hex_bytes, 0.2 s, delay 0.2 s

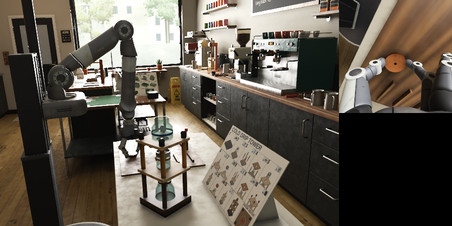R -241 614 1539, 2 100 2, 71 -2 71, 49, tips 0 -38 175, 30 118 163, 0 35 178, -30 119 162. Base. Camera 1427, -1 25 97, 100 4 0

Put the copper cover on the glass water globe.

7EF7FC778800800800C658008008008007CF81B8008008008007EE808800800800
